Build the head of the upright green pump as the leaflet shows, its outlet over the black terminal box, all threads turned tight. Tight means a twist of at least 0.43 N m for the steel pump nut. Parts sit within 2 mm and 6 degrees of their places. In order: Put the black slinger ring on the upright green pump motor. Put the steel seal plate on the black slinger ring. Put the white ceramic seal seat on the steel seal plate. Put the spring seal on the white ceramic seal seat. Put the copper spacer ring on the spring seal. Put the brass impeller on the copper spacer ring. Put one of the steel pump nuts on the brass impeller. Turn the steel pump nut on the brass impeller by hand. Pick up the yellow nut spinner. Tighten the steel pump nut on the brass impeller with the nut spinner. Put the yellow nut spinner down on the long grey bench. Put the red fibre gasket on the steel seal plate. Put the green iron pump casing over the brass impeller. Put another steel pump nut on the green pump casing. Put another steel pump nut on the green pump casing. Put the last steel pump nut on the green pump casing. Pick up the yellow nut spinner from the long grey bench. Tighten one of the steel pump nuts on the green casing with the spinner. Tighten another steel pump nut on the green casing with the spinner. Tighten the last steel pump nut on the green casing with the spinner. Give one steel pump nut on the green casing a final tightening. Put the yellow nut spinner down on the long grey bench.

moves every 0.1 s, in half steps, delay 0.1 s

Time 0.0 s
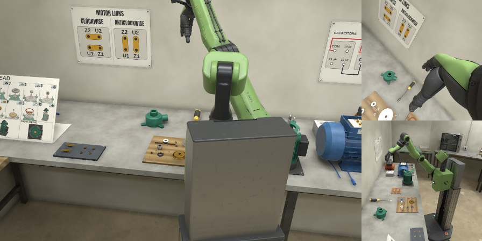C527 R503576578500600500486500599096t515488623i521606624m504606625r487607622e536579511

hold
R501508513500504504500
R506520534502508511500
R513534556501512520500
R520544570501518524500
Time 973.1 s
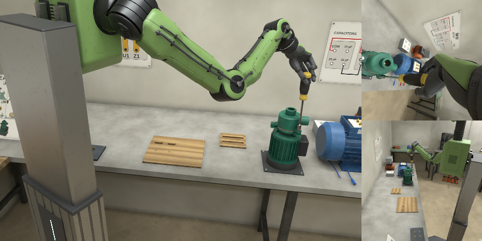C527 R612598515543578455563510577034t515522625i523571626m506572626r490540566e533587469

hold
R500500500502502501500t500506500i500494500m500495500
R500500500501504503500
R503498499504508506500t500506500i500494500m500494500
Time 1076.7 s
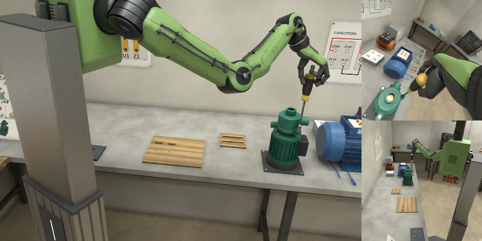C527 R613598514502600507598500480034t508523623i526571625m504573625r490542558e537581470

Rt504499501i498501500m502499500r500499506
Rt502501500
Rm501500500r500498503
hold
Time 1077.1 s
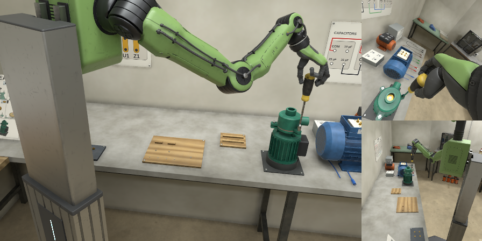C527 R613598514502600507598500479037t514521624i524573625m506573625r490541565e537581470

Rt501500500r500500501
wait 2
R499498502497496501500
R499498502491488501500
R500498504482470502500
R500498506471456502500
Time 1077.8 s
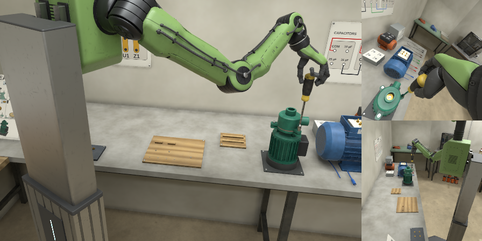C527 R613598514501600504599500483037t515521624i524573625m506573625r490540566e537581470

R499498508468448500500
R497500507467448496500
R496500505472454496500
R496500505479464494500
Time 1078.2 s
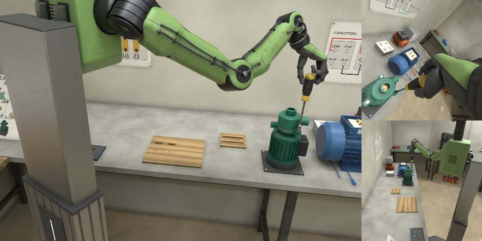C527 R613598514503599483598500518037t515521624i524573625m506573625r490540566e537580472

R499500504489480496500
R499502502496492499500
hold
hold
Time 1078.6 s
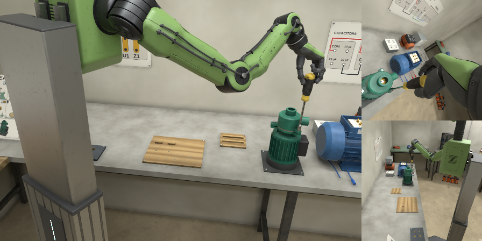C527 R613598514510596474594499534037t515521624i524573625m506573625r490540566e536581472

Rt500502500i500498500m500497500
Rt500504500i500495500m500495500
Rt500504500m500495500
Rt500504500i500495500m500495500
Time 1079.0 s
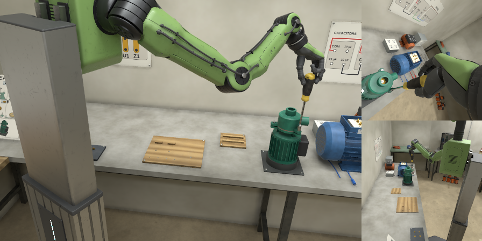C527 R613598514510596474594499534031t515523624i524570625m506569625r490540566e536581472

Rt500504500i500495500m500495500
Rt500499500i500495500m500499500
Ri500495500
Rt500504499i499499499m500497499
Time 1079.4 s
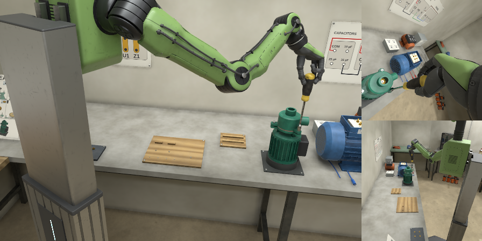C527 R613598514510596474594499534027t515523624i524565626m506567626r490540566e536581472

Rt501513498i499497499m500494498r500500498
Rt501515497m500494498r500500497
Ri499495499m500494498
Rt501513497i499494498m500493497r500500497
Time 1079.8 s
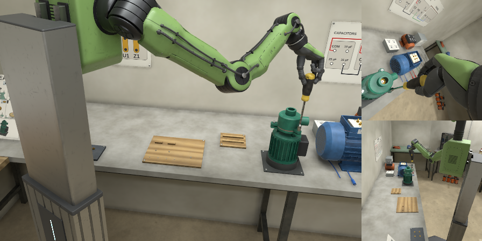C527 R613598514510596474594499534025t515526624i524565625m506566625r490540564e536581472

Ri499493498r500500497
Rm499492497
Rt501514496r500501497
hold
R500498500500500500500t501515496r500501497
Ri499493498
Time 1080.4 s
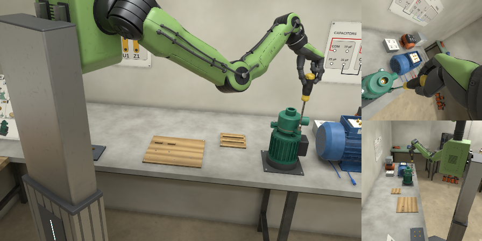C527 R613598514510596474594500534024t515526624i524565625m506565625r490541559e536581472

R500492500r500501498
R498484499t501516496m500492497
R498472499t501517496i499492498m500491497r500501499
R498464499
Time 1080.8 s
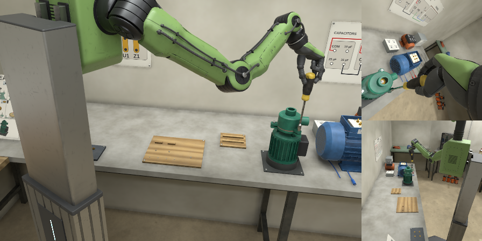C527 R613596514510596474594500534024t515526624i524565625m506565625r490542556e537580472

R500458500t501518495
R500452500
R500442500500498500500
R499436502499496502500
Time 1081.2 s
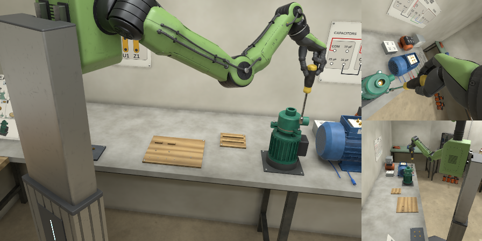C527 R613589514510596475594500534024t515526624i524565625m506565625r490543556e539577474

R502446522499488502500
R506464547500480500500
R508484567500474500500
R510494575500474500500
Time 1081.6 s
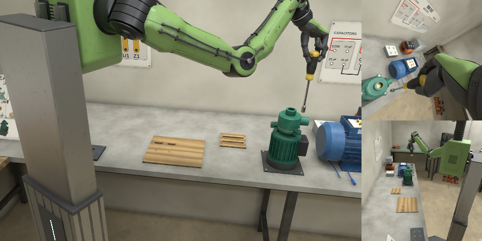C527 R614578519511596475591500542024t515526624i524565625m506565625r490543556e540571479

R508498574500474500500
R507498565501478498500
R504498551501482498500
R504498540500488500500
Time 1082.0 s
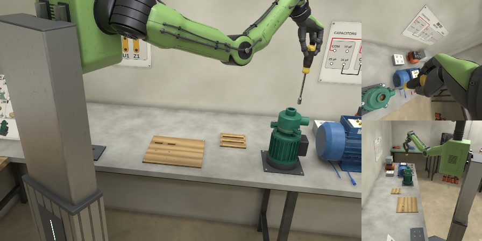C527 R616578535516596478581500559024t515527624i524565625m506566625r490543556e539564490

R501498524500492500500
R500498511
hold
R500498500
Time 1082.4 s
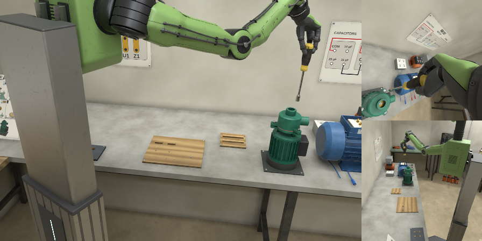C527 R616578539517596478578501563024t515527624i524565625m506566625r490543556e539562492

hold
R499502502
R499506502
R498512499500502500500
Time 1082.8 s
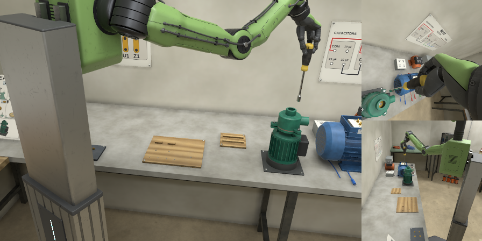C527 R616578539517596478578500563024t515527624i524565625m506566625r490543556e539562492

R498518499
R500524500500502500500
R500528500
R499530502500502500500
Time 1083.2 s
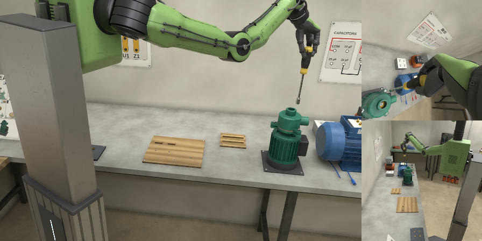C527 R616581539517596478579500562024t515527624i524565625m506566625r490543556e538564492

R499530502
R497530501500502500500
R497528501
R499526502502502501500
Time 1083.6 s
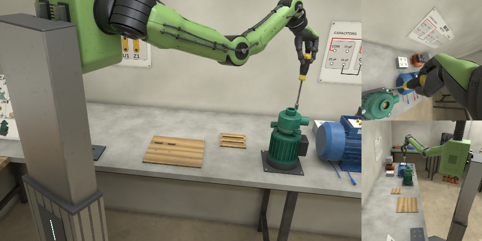C527 R616589539516596478579500561024t515527624i524565625m506566625r490543556e537568491

R500524500
R500516500
R498510499
R497504501
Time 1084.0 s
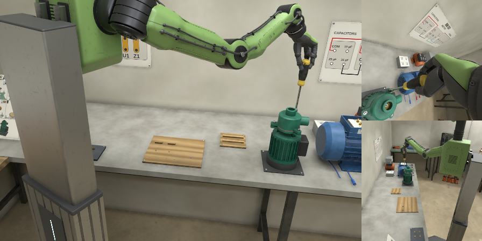C527 R616593539516596479580500560024t515527624i524565625m506566625r490543556e537569490

hold
R500500500
hold
hold
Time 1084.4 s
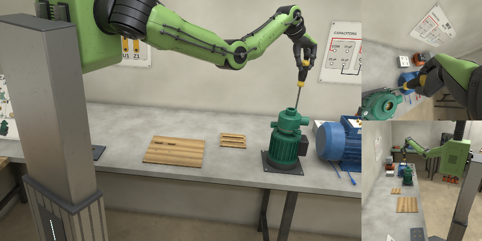C527 R616594540516596479580500560024t515527624i524565625m506566625r490543556e536569490

hold
R500500500
R500504500
R500504500
R500506500500500500500
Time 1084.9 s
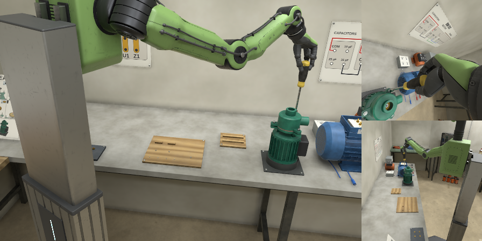C527 R616594540516596479580500560024t515527624i524565625m506566625r490543556e536569490

R500506500
R498506499
R498506499
R498506499
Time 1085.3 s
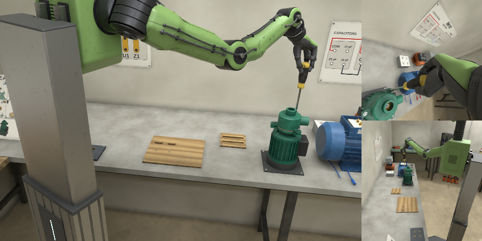C527 R617596539516596479580500560024t515527624i524565625m506566625r490543556e536570490

R500506500
R499504502
R499504502
R497504501498498499500
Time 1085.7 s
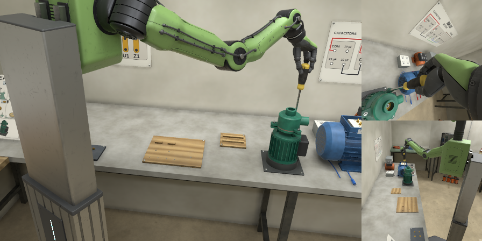C527 R617597539516596479580500560024t515527624i524565625m506566625r490543556e536570490

R498506499497494497500
R497506501493490495500
R496508500491486495500
R495508502490484492500
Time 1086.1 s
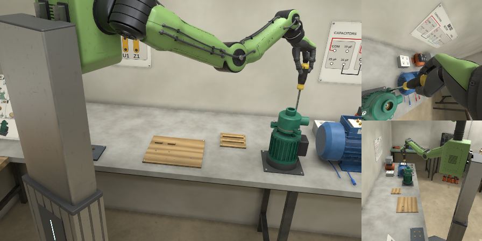C527 R616597539519596477578500563024t515527624i524565625m506566625r490543556e536572490

R496508500488482491500
R497508501488482491500
R497508501490484492500
R497508501490486492500t501517495i499491497m500490495
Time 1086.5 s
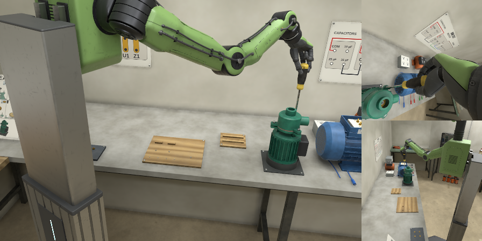C527 R616597540528592474569500572024t514527624i524565625m506566626r490543556e534574489

R498508499492488493500
R498508499494492493500
R501506498497496497500
hold
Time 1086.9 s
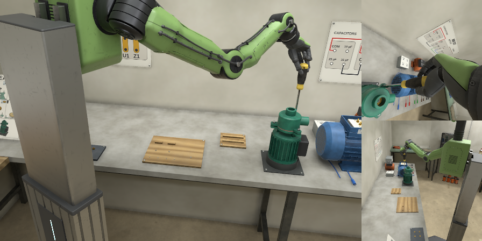C527 R615597540535589472563499578024t514526624i524564624m506565625r490543556e533577488

hold
R503506499500504504500t503519495i499493499m500491497
R505506498503510508500
R510506495508518514500t503518496
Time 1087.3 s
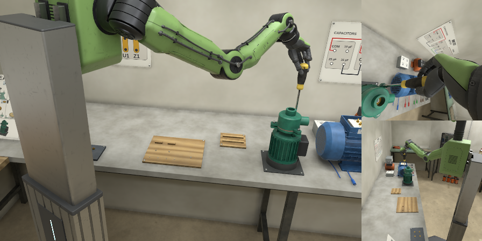C527 R616597540533590472564500577024t514526624i524564625m506565625r490543556e534576489

R515506493511526517500
R515506493513526516500
R513506494512524513500
R511506494510522512500
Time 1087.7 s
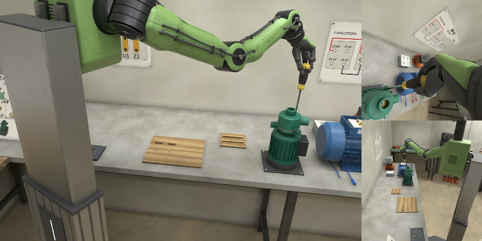C527 R617597539521594475574501567024t514526624i524564625m507565625r490543556e536571490

R511506494510522512500t504517495
R511506494510522512500
R511506494511522511500
R511506494512524509500
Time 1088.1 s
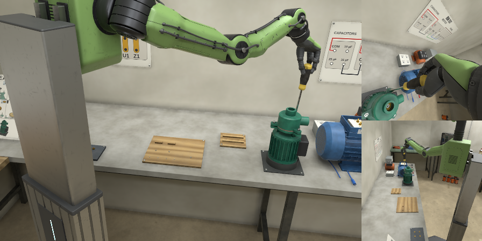C527 R619597539509598480584503555024t515526624i524564625m507565625r490543556e538565491

R508506495514524509500
R508506495512522509500
R508506497510520508500
R508506497510520506500
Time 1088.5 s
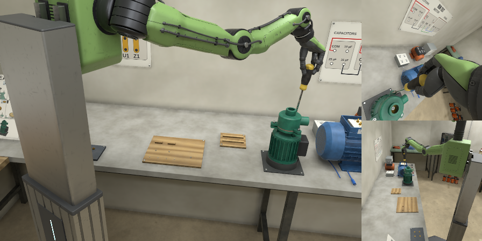C527 R620597538501599488591504541024t515526624i524565626m507565625r490543556e539561492

R508506497510520506500
R506506496510520506500
R505506498509518505500
hold
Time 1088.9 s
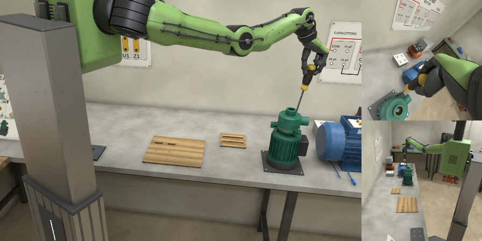C527 R622597537495600497596506527024t516526624i524565626m507565625r490543556e540558491

R502506501502504501500
hold
hold
R500506500504506501500
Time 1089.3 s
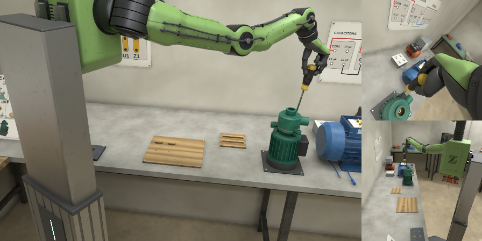C527 R622597537494600499597506524024t516526624i524565626m507565625r490543556e540558491

R500506500507512503500
R499506502510518502500
R497506501510520502500
R497506501510520502500
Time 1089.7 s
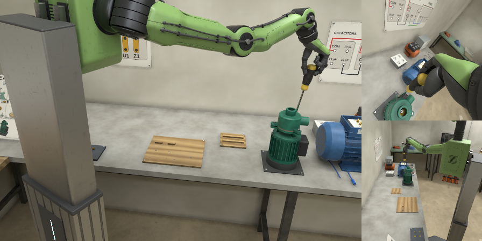C527 R622597537493600503598506517023t516526624i524565626m507565625r490543556e540560491

R500506500510520502500
R499506502513520501500t501516496i498491497m499492498
R497506501513522501500
R496506500515522501500
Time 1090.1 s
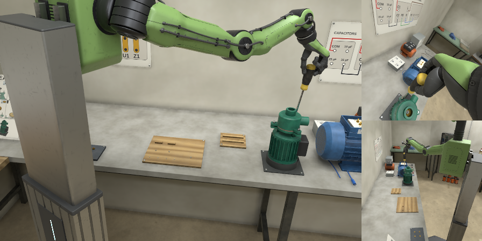C527 R621597537494599513600506502023t516526624i524565626m506565625r490543556e540564489

R497506501515524499500
R497506501515522499500
R496506500513520499500
R495506502513520499500
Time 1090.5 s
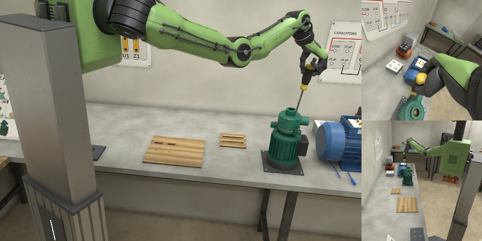C527 R621597537497597523599506489023t516526624i524565626m506564625r490543556e539567488

R495506502514520497500
R495506502517520496500
R495506502519522495500
R495506502517518496500
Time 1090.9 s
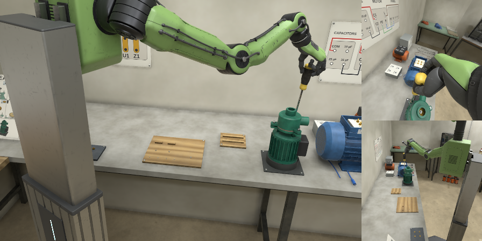C527 R620597538503594533597505476023t516526624i524565626m506564625r490543556e537573485

R497506503511512498500
hold
hold
R497504503498498499500t500516496m500494498
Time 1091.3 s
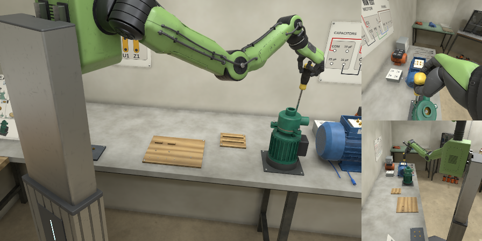C527 R620597538508591540594506468024t515526624i524564626m506564625r490543556e536576483

R492502503497494497500t500514496i499493497
R488502504495492496500t500513497m501495499
R486500503495492496500i499493498
R488500504495492496500t500512497i499494498m500496499
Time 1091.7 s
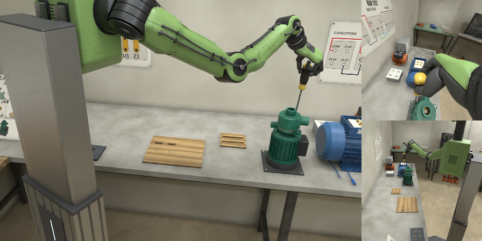C527 R618597538509592538596503471024t515526624i524565625m506564625r490543556e536578482

R490500505497492497500
R494500504496494499500
R499500504494492500500
R502500505489488502500t501511497
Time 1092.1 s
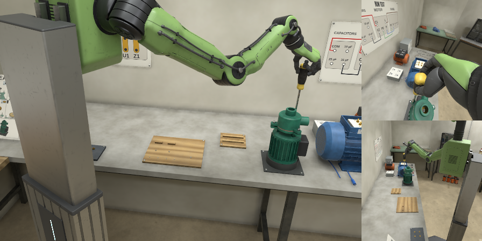C527 R616597538509593536597500476024t515526624i524565625m506565625r490543556e535579481

R502500505483482504500
R502498507475472503500
R502498507471464502500
R502498507470460501500
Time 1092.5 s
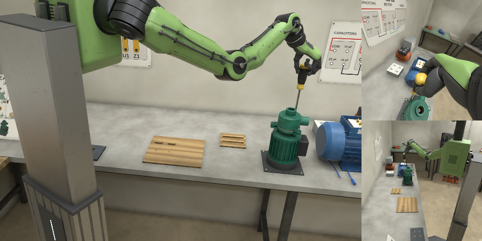C527 R616597539503597525599500489024t515526624i524565625m506565625r490543556e536576484

R500498506470458499500
R498500506472456496500
R498500506472456494500
R498498506473458492500
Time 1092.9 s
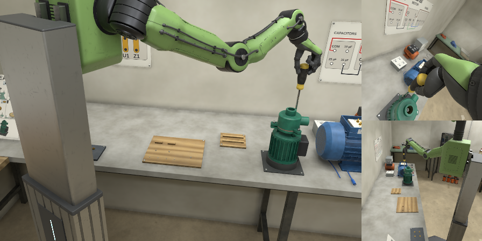C527 R616597539499600503598500519024t514526624i524564625m506565625r490543556e537570488

R496498505474458490500
R495500502473458487500
R495500502473458486500
R495500502474458484500
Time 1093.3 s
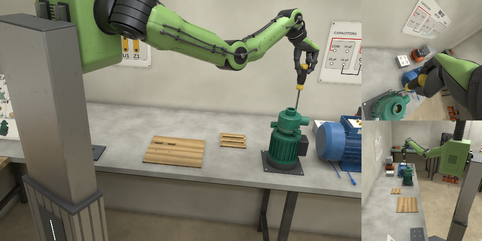C527 R616597539508599485588500548024t515526624i524564625m506565625r490543556e536570490

R494500504477460483500
R495500502480468484500
R496500500485478488500
R496500499492488493500
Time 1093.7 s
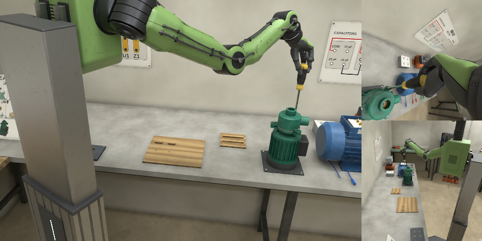C527 R616597540527593474570500572024t515526624i524565625m506565625r490543556e534575489

hold
hold
hold
R501502498t500515496i498492498m500494497
Rt500516496m500493497
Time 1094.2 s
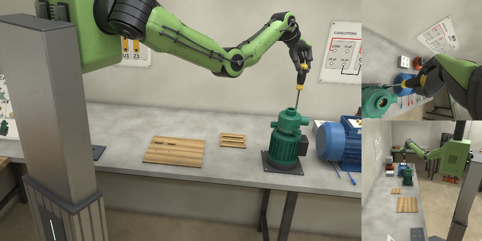C527 R616597540530591473567500574024t515526624i524565625m506565625r490543556e534575489

R501504498t501517496
hold
R501502498501504503500
R501500498503506503500
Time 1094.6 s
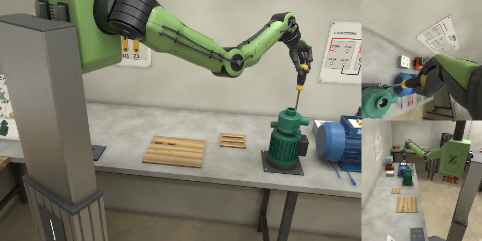C527 R616598540530591473567500574023t515526624i523565625m506564625r490543556e534575489

R501498498506512507500
R501498496510518508500
R504498495515526512500
R505498493518534515500
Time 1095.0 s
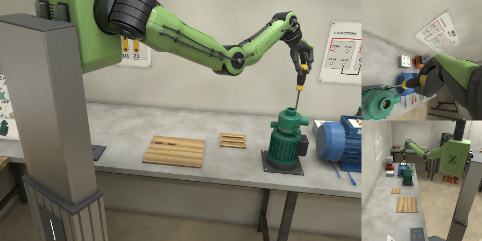C527 R616598540523594475573500568023t515526624i523565625m506564625r490543556e535574489

R505498493522538515500
R505498493523538513500
R505498493524538511500
R502498494524538511500
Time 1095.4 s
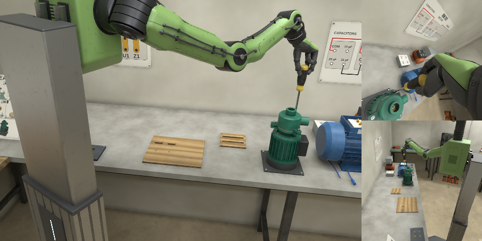C527 R616598539508599486588500547023t515526624i523565625m506564625r490543556e536570490

R500498494524540509500
R500500496525540507500
R500500496525538503500
R498500495525538503500
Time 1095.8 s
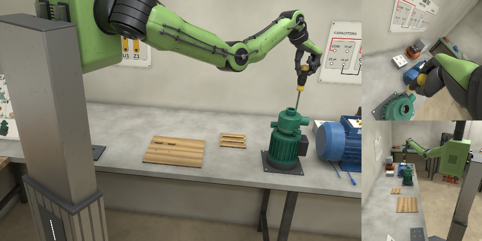C527 R617598538499600502598500520023t514526624i523565625m506564624r490543556e537571488

R498500495527538502500
R497500497528538500500
R497502497531536497500
R496502499532536495500
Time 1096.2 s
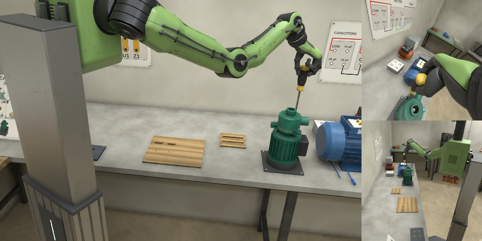C527 R616598538502597523600500490023t514526624i523565625m506564624r490543556e536577483

R494502498533532493500
R494502498533530491500
R496504499529522492500
R496502499522516493500
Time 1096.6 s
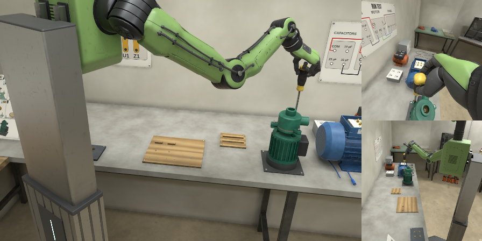C527 R616598537513590541595500470023t513526624i523565625m506564624r490543556e534583478

R497502501512508496500
hold
hold
hold
